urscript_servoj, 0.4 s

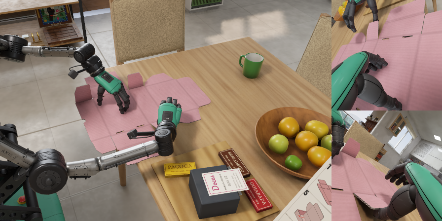R joints 42 17 -5 62 90 -64 -79, 657 -148 801, 34 54 -77, 40 66 64, 70, tips 15 5 125, 21 89 125, 4 90 125, -12 90 122, -27 91 108. L joints 46 30 -48 103 47 -67 1, 508 21 772, -3 -1 -100, -65 76 1, 87, tips 16 3 125, 21 -99 126, 4 -100 124, -12 -102 122, -27 -98 106. Torso joints 199. Base. Camera 255 -929 1591, 35 67 -65, 90 -43 3
servoj([0.7389, 0.2895, -0.0902, 1.0840, 1.5668, -1.1115, -1.3808]) # right
rq_move(70) # right
set_thumb([0.015, 0.005, 0.125]) # right
set_index([0.021, 0.089, 0.125]) # right
set_middle([0.004, 0.090, 0.125]) # right
set_ring([-0.012, 0.090, 0.122]) # right
set_little([-0.027, 0.091, 0.108]) # right
servoj([0.8000, 0.5157, -0.8424, 1.7896, 0.8267, -1.1724, 0.0153]) # left
rq_move(23) # left
set_thumb([0.016, 0.003, 0.125]) # left
set_index([0.021, -0.099, 0.126]) # left
set_middle([0.004, -0.100, 0.124]) # left
set_ring([-0.012, -0.102, 0.122]) # left
set_little([-0.027, -0.098, 0.106]) # left
set_torso([0.199])
set_base([0.000, 0.000, 0.0000])

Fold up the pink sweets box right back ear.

servoj([0.7628, 0.2977, -0.1154, 1.0891, 1.5395, -1.1166, -1.3357]) # right
rq_move(80) # right
set_thumb([0.015, 0.005, 0.124]) # right
set_index([0.021, 0.085, 0.125]) # right
set_middle([0.004, 0.085, 0.125]) # right
set_ring([-0.012, 0.085, 0.122]) # right
set_little([-0.027, 0.086, 0.109]) # right
servoj([0.8024, 0.5085, -0.8496, 1.7700, 0.8294, -1.1814, 0.0122]) # left
rq_move(3) # left
set_thumb([0.015, 0.009, 0.124]) # left
set_index([0.021, -0.102, 0.126]) # left
set_middle([0.004, -0.101, 0.126]) # left
set_ring([-0.012, -0.101, 0.122]) # left
set_little([-0.028, -0.100, 0.104]) # left
set_base([0.000, 0.000, 0.0003])
